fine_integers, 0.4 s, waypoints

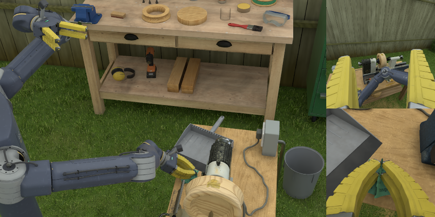R 750 -107 20, 71 -38 -59, -47 -88 0, 2. L 380 50 757, 53 -85 -7, -82 -53 20, 110. Camera 169 -1258 1515, 28 71 -65, 91 -41 -5
75036,-10676,2013,25443,-6316,12903,201,37957,4986,75672,17074,-7348,14228,11011

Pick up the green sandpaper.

74992,-10349,3738,25385,-6414,12877,467,37970,4991,75681,17070,-7347,14234,11020
